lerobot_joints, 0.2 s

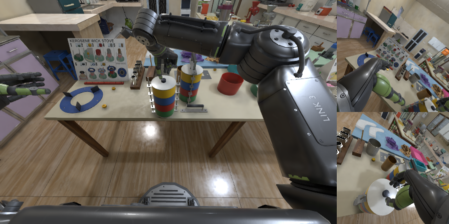R joints 109 1 -94 70 71 -96 94, 568 29 265, 2 0 -100, 88 -47 2, 37, tips 16 20 124, 24 72 125, 7 72 125, -10 40 66, -21 39 59. L joints 1 46 58 139 72 -85 88, 371 379 347, 69 -65 -31, -68 -74 4, 96, tips 15 12 123, 21 -106 124, 4 -106 125, -13 -107 122, -28 -104 102. Torso joints 337. Base. Camera 99 4 542, 65 1 -76, 1 -100 0
{"right_j1.pos": 109.3, "right_j2.pos": 0.8, "right_j3.pos": -94.4, "right_j4.pos": 70.0, "right_j5.pos": 71.4, "right_j6.pos": -95.7, "right_j7.pos": 94.2, "right_grip.pos": 38, "right_thumb_x.pos": 15.5, "right_thumb_y.pos": 20.4, "right_thumb_z.pos": 124.2, "right_index_x.pos": 23.7, "right_index_y.pos": 71.9, "right_index_z.pos": 125.3, "right_middle_x.pos": 6.7, "right_middle_y.pos": 72.3, "right_middle_z.pos": 125.3, "right_ring_x.pos": -9.9, "right_ring_y.pos": 40.3, "right_ring_z.pos": 66.1, "right_little_x.pos": -21.0, "right_little_y.pos": 38.7, "right_little_z.pos": 59.3, "left_j1.pos": 1.0, "left_j2.pos": 46.2, "left_j3.pos": 57.6, "left_j4.pos": 139.3, "left_j5.pos": 71.6, "left_j6.pos": -85.4, "left_j7.pos": 88.4, "left_grip.pos": 100, "left_thumb_x.pos": 15.0, "left_thumb_y.pos": 12.0, "left_thumb_z.pos": 123.1, "left_index_x.pos": 21.1, "left_index_y.pos": -105.6, "left_index_z.pos": 124.2, "left_middle_x.pos": 3.9, "left_middle_y.pos": -106.2, "left_middle_z.pos": 125.3, "left_ring_x.pos": -12.6, "left_ring_y.pos": -106.9, "left_ring_z.pos": 121.5, "left_little_x.pos": -28.2, "left_little_y.pos": -104.4, "left_little_z.pos": 102.2, "t1.pos": 336.8, "forward.pos": 0.0, "left.pos": 0.0, "turn_left.pos": 0.0}

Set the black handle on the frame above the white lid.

{"right_j1.pos": 113.2, "right_j2.pos": 2.3, "right_j3.pos": -92.5, "right_j4.pos": 69.5, "right_j5.pos": 72.6, "right_j6.pos": -97.4, "right_j7.pos": 89.6, "right_grip.pos": 31, "right_thumb_x.pos": 15.5, "right_thumb_y.pos": 24.8, "right_thumb_z.pos": 123.7, "right_index_x.pos": 23.7, "right_index_y.pos": 70.9, "right_index_z.pos": 124.8, "right_middle_x.pos": 6.2, "right_middle_y.pos": 69.9, "right_middle_z.pos": 124.8, "right_ring_x.pos": -9.9, "right_ring_y.pos": 40.4, "right_ring_z.pos": 65.4, "right_little_x.pos": -21.0, "right_little_y.pos": 39.7, "right_little_z.pos": 58.8, "left_j1.pos": 1.0, "left_j2.pos": 46.3, "left_j3.pos": 57.6, "left_j4.pos": 139.4, "left_j5.pos": 71.6, "left_j6.pos": -85.5, "left_j7.pos": 88.5, "left_grip.pos": 100, "left_thumb_x.pos": 15.0, "left_thumb_y.pos": 11.9, "left_thumb_z.pos": 123.1, "left_index_x.pos": 21.1, "left_index_y.pos": -105.6, "left_index_z.pos": 124.2, "left_middle_x.pos": 3.9, "left_middle_y.pos": -106.2, "left_middle_z.pos": 125.3, "left_ring_x.pos": -12.6, "left_ring_y.pos": -106.9, "left_ring_z.pos": 121.5, "left_little_x.pos": -28.2, "left_little_y.pos": -104.4, "left_little_z.pos": 102.2, "t1.pos": 336.6, "forward.pos": 0.1, "left.pos": 0.0, "turn_left.pos": 0.0}
